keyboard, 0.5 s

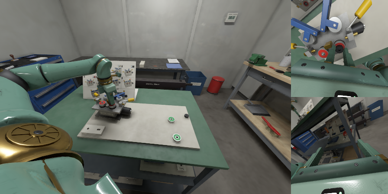R 335 659 -91, -22 7 97, 94 26 19, 110. L -199 350 441, 0 100 0, 66 0 -75, 25. Base. Head 40 36. Camera 1325, 0 59 81, 100 0 0

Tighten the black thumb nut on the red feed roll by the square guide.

L> w1 e59 j1 x25
